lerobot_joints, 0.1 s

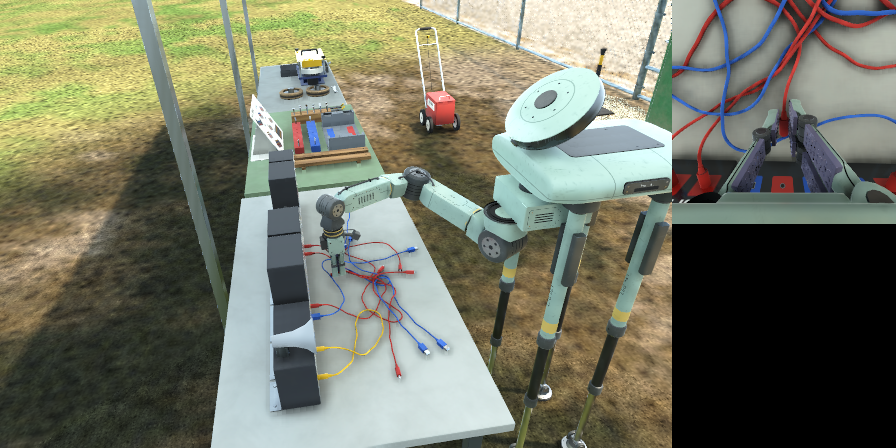R joints 61 102 -83 94 104 -98 33, 732 -119 870, -3 0 -100, -2 100 0, 12. Torso joints 571. Base. Camera 820 1087 1808, -7 -85 -53, -99 12 -7
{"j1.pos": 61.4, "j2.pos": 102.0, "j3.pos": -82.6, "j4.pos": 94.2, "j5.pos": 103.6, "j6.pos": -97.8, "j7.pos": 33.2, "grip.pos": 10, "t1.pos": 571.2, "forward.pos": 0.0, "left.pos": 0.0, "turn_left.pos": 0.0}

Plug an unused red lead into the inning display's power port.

{"j1.pos": 61.4, "j2.pos": 101.0, "j3.pos": -83.2, "j4.pos": 95.6, "j5.pos": 102.8, "j6.pos": -96.9, "j7.pos": 34.4, "grip.pos": 0, "t1.pos": 571.2, "forward.pos": 0.0, "left.pos": 0.0, "turn_left.pos": 0.0}
